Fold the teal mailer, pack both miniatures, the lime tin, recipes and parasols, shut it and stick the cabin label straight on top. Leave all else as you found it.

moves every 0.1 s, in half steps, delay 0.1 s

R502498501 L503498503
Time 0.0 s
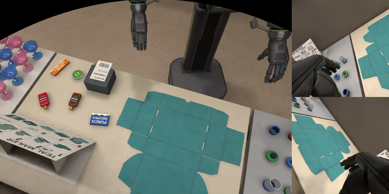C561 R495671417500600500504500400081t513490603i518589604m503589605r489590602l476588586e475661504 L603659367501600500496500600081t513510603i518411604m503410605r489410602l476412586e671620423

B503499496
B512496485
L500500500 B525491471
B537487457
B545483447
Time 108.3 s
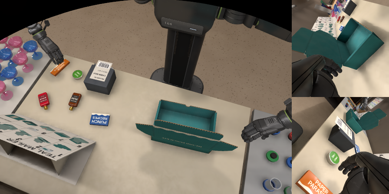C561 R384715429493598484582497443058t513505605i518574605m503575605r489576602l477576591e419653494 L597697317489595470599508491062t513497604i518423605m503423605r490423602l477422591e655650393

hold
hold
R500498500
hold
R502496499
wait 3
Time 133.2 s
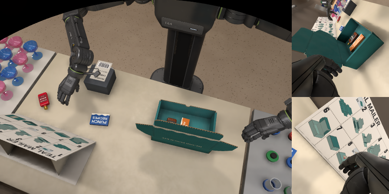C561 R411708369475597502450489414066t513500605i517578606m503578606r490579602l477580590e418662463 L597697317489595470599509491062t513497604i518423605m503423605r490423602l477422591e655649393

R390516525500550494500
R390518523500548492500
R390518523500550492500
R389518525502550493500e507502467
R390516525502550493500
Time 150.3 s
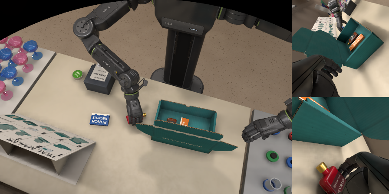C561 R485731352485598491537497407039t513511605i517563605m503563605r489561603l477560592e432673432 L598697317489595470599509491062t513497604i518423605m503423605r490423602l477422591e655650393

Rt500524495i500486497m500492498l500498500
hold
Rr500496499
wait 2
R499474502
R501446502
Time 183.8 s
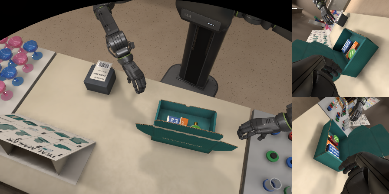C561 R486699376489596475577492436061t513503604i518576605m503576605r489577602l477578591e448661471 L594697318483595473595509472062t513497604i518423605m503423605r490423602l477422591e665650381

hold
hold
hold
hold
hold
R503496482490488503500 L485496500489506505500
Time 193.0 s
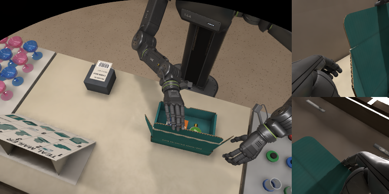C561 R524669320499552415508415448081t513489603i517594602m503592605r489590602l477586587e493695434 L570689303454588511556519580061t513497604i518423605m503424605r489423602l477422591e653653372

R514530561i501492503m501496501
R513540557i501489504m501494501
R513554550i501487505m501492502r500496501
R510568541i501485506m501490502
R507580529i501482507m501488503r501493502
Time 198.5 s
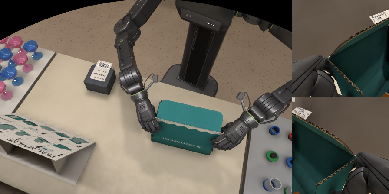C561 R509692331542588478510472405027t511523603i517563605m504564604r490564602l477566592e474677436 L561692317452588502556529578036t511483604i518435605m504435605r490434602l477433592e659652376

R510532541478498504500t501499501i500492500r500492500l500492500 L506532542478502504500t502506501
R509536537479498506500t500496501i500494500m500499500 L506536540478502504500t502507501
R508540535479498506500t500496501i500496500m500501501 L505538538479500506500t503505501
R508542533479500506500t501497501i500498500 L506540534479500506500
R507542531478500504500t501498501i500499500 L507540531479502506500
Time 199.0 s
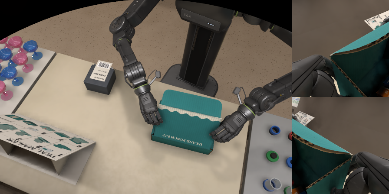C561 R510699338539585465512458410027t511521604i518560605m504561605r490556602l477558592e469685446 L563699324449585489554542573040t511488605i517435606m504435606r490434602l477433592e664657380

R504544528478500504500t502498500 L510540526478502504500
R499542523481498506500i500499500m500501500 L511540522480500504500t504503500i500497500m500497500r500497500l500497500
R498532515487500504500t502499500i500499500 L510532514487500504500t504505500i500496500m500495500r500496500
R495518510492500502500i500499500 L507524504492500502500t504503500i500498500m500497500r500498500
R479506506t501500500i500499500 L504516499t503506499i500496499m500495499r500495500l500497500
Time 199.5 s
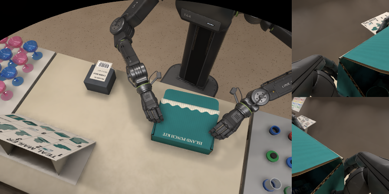C561 R511706343536581454513446417031t510518604i518561606m504562605r490556602l477558592e468692453 L565707328446581478553553566047t513491605i518432606m504432606r490431603l477430592e666663383

R464498507t500501500i500499500r500501500l500501500 L499512496t502505499
R466494506t500499500i500500499m500501500r500502500l500502500 L497512497i500497499
R478496504t500498500i500501500m500502500r500503500l500503500 L497514497t500505500i500498500m500499500l500499500
Rt500497500i500503500m500503500r500503500l500503500 Lt499505500l500499500
Rt500494500i500506500m500506500r500507500l500507500 Lt497506500l500499500
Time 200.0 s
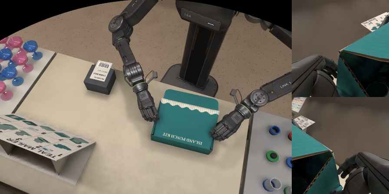C561 R506706344536581453513446417034t510517604i518563605m504564605r490558602l477561592e466690454 L565708327445581478553554565051t517491604i518427605m503428605r489427603l477427592e666664383

R498500499t501489501i500510500m500510500r500514500l500515500 Li500501500l500499500
Rt502487501i500512500m500511500r500514501l500515499 Lt495508500i500502500
Rt502490500r500512500 L495510497t494509501
Rl500503499 Lt493509501i500503501
Lt492509501
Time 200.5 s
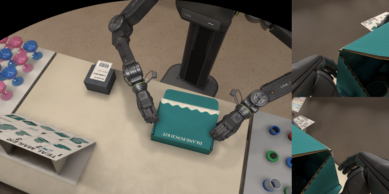C561 R506706344536581453513446417060t512504605i518576606m504576605r490575602l477576591e466690454 L565708328445581478553554566051t517491604i518426605m504427605r489427603l477426592e666664383

Lt492510500
R497502497r500501500 Lt491511499i500503500
R496502495 Lt493507500i500499500r500502500l500502500
Lt496499500i500501500m500502500r500504500l500504500
R499502496 Lt497495499i500502500
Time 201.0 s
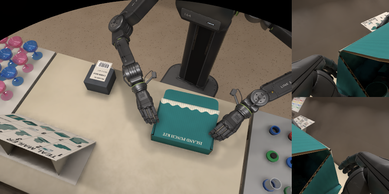C561 R506706343536581453513446417062t512502604i518577606m504576605r490577602l477577591e466690454 L565708328446581478553553566051t516490605i518426606m503427605r490429603l477428592e666664383

hold
Lt497496499i500504500m500503500r500502500l500501500
Lt498500500i500503500
R500492506 Lt498504500i500501500m500502500
R508466525501500502500 Lt499505501m500501500
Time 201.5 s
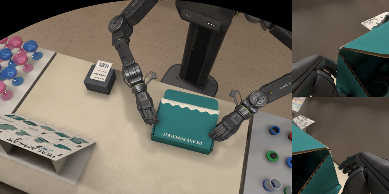C561 R506706343536581453513446417062t512502604i518577606m504576605r490577602l477577591e466690454 L565709327445581478553554566045t514484604i518426605m504428605r490432603l477430592e666665383

R517434543504502505500 Lt499506501
R526408559504502507500 Lt499506501i500501500
R532400564504504507500 Li499500500
R554412553504502507500 Lt499507500i500499500
R579432539506502507500
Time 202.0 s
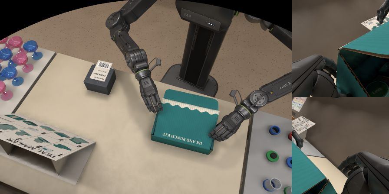C561 R511690353532583455514448415062t512502604i518577606m504576605r490577602l477577591e463687457 L565709327445581477553554566045t514484604i517425605m504428605r490432603l477430592e666665383

R604460519506502507500
R618482502504502507500
R625496494504502505500 Lt499508501
R628500489504502505500
R628502489504502505500e579508428
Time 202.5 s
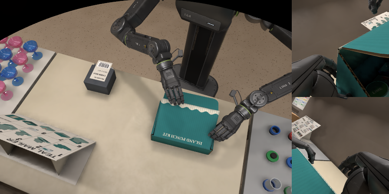C561 R534686354527586457515452413062t513502604i518577606m504576605r490577602l477577591e473689445 L565709327445581477553554566046t514485604i518425605m503428605r490432603l477430592e666665383

R622506488502502506500e578504435
R586520487
R545536484
R511544488
R500546492
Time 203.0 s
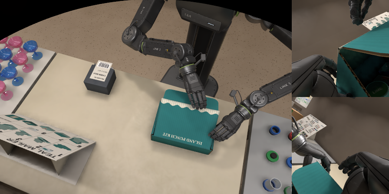C561 R550690351524587458516454413062t512502604i518577606m504576605r490577602l477577591e484691437 L565709327445581477553554566046t514484604i518425605m504427605r490432603l477430592e666665383

R495542489 Lm500501500
R495540483
R492534475 Li500503500r500496500l500499500
R492530473t500500501 Lr500495500l500496500
R490528474 Lt499511501l500498500
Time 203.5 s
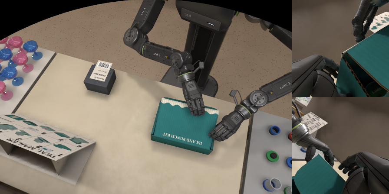C561 R549698347525587458516454413063t513501604i518577606m504576605r490577602l477577591e485694438 L565709327445581478553554566044t514484604i518427605m504428605r490429603l477429592e666665383

R491528476 Lt499513500
Rt498503501 Lt499515500l500499500
Rt497504500 Lt498517500l500499500
Rt496505500 Lt498518500l500499500
Rt496506500 Lt498520500l500499500
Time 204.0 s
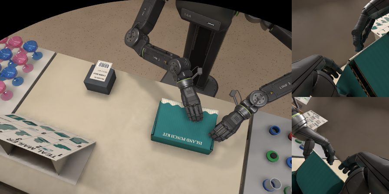C561 R548701344525587458516454413065t515499604i518577606m504576605r490577602l477577591e486694438 L565709327445581477553554565045t513485604i518428605m504428605r489427603l477427592e665665383

R498500501500500500500t495507500 L500500500t498521499
Rt495507500 Lt498522499
R500498500t495507500 L501502502t498523498
Rt494506500
Rt494506500 Lt498521497
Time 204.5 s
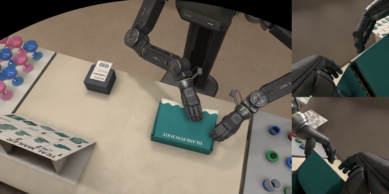C561 R548701344524588459515454412062t512502604i518577606m504576605r490577602l477577591e486694438 L565708327445581477553554565050t513491604i518428605m504428605r489427603l477425592e666664383

Lt498521497
Rt497505500
R498500501
R498500501498500499500t498505500
hold
Lt499519496
Lt499518497
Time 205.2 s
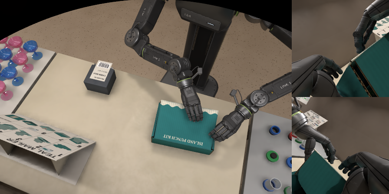C561 R548701344525587458515454413061t512503604i518577606m504576605r490577602l477577591e486695438 L565708327445581478553554566052t513492604i518428605m504428605r489427603l477425592e666664383

Rt498504501 Lt499516497
Rt499504501 Lt500514498
Lt500512498
R498508501498496501500
R499522502498494501500t499504500
R500534506498494501500 Lt499512499
R502540512t499501500i500502500m500502500r500502500l500503499
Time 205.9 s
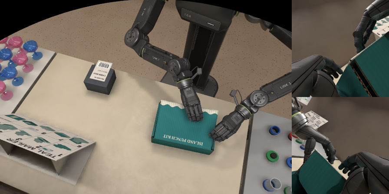C561 R548703344525587458517454413061t512503605i518577606m504576605r490577602l477577591e486695439 L565708327445581477553554566052t513493602i518428605m504428605r489427603l477425592e666664383

R504534522507500502500t499497500i500504500m500504500r500504500l500504498
R508528533516504506500t498496500i499504500m500504500r500504500
R508522541525504507500t498497500m500503500
R509520545530502501500t498498500m500501500
R509522545530500497500i500497500m500498500
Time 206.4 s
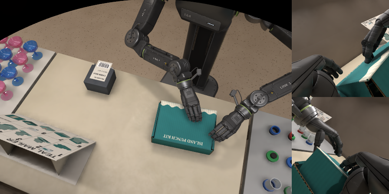C561 R549709350523591465517461409069t511503605i517585605m503585605r489582602l477579590e486697440 L565708327445581478553554566052t513493602i518428605m504428605r489427603l477425592e666664383

R508522541528500496500t501499500i500497501m500499501l499501500
R505522532520500496500t501507501i500496501m500496501l499503499
R504526520512500498500t501510500i500496501r500498500
R501524510t501509500i500495500m500494500
Rt501507500i500496500
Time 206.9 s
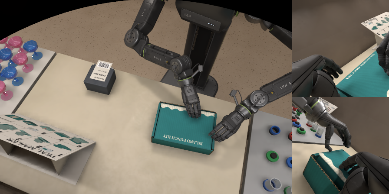C561 R551714356525595479516475405064t512506605i517579606m503585605r489582602l477581589e486698441 L565708327445581478553554566052t513493602i518428605m504428605r489427603l477425592e666664383

Rt500490499i501502499r500500501 Lt498512499
Rt500489499m500496500
Rm500495500
Ri500502500
R498488501t500504500i500495500m500495500r500497499l500497501 L504494501t499505501i500504500m500504500r500503500l500504500
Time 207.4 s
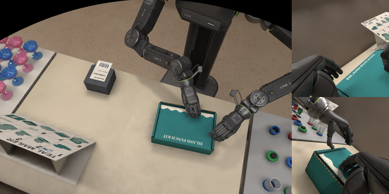C561 R551715357525595480516475405070t512499604i518580605m503582605r490582603l476582589e486698442 L565708327445581478553554566052t513493602i518428605m504428605r489427603l477425592e666664383

R492448500t500506500i500494500m500494500r500492499l500496502 L524460495t500496502i500509500m500509500r500509500l500510500
R488418502m500494500r500491500 L537436491t500492502i500512500m500512500r500511500l500512500
R490424503t500505500i500496500m500495500r500495500l500496502e485462479 L533438492i500510500m500507500r500510500l500505500
Rm500499500r500497500l500496501 Lt500492501i500505500m500505500l500504500
R493482506498502501500t500501500i500499500m500499500r500499500l500494501 L507486502499504498500t500502500i500501500m499500500
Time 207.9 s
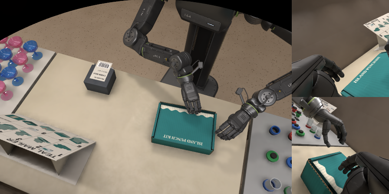C561 R549704357525595480516475404056t513505604i518573605m504574605r490573602l477575592e484693439 L570700326446581478553554566033t513486604i518440605m504439605r490439603l477436592e669658386

R482494516490506501500t500505500i500494500m500495500r500494500l500497500 L504494499498510492500t500497500i500504499m500503500l500503500
R468496526484510503500t500510500i500489500m500489500r500489500l500493500 L504494499498518488500t500498500i500501500m500501500e496488495
R457498538478514504500t500511500i500489500m500488500l500495500 L505490496495522485500t500495500
R449506547475516508500t500505500i500497500m500499500r500496500l500495500 L505488496495524485500t500499500
R444512550473516508500t500499500i500499500m500500501r500499500l500499500 L505488494495524483500t500494499i500503499m500502499
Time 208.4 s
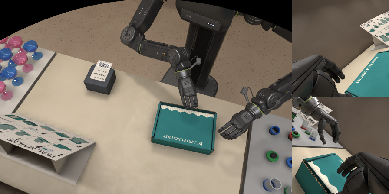C561 R544703360522593470511467406036t513515605i518563605m504564605r490563602l477568592e479697446 L571700325450585482563550560029t513483604i518442605m503441605r490440603l477439592e669655385

R438520556471516509500t500502500i500498500m500497500r500499500l500496500 L505490496496526480500t499500500i500500499m500499500
R427526564467520508500t500507499i500495500m500496500 L504490499496530478500t500495500i500502500m500501500
R418530573463522509500t500501500i500499500m500499500l500499500e466546629 L504490501495536476500t500493499i500503500m500501500
R409532580461526510500t500502500i500499500m500499500l500499500e470542645 L504490501495538476500t501491498m500503499
R406530583459526510500t500499500i500501500m500498500 L506490500496540474500t500502500i500498500m500499500
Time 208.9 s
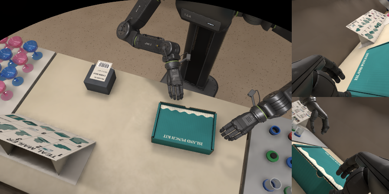C561 R530708371511585448501447415031t513518604i518561605m504563605r490562602l477564592e472706469 L573699324460591489580541543021t513477604i518445605m503442605r490440603l477439592e667654383

R401528586461524510500m500498500 L506490498496540474500
R397524589466520510500 L508490498496540474500m500498501
R394516591471518509500e479480653 L508490498494540475500e469488472
R392510591477514507500 L508492498494538475500
R389504590481512506500 L508492498496538472500
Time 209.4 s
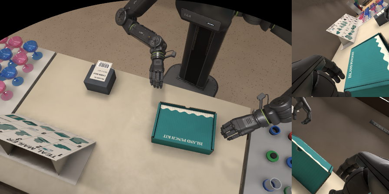C561 R508712388496569428493428431031t513518604i518561605m504561605r490562602l477563592e468706501 L575697324474597496595526517026t513480604i518442605m503441605r490440603l477439592e661653378

R389502590481512506500 L508494498496538472500
R389502590483512505500e491430622 L508492498496538472500
R389502590483512505500e494424611 L508494498496538472500
R389502588483512505500e491414595 L508494498496538472500
R389502588483512505500e485404575 L508494498495534476500
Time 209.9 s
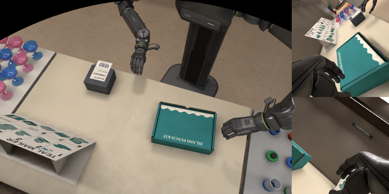C561 R486712406488559420490419442031t513518604i518561605m504561605r490562602l477563592e465691526 L577696323492600498599507490026t513480604i518442605m503441605r490440603l477439592e653651372

R389502588483512505500e474392552 L506496500497522484500
R389500588481512506500
R391498587481510506500
R393502580481510506500
R399516566483510505500
